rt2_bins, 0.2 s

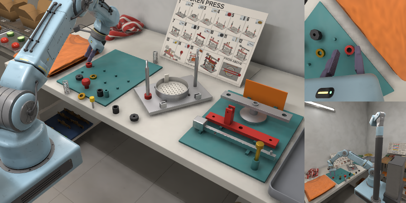R 569 275 905, -50 28 -82, 50 87 -1, 40. Base. Camera -251 -755 1580, 63 51 -59, 62 -78 -2

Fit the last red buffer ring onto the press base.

0 127 127 120 128 128 128 113 128 128 128
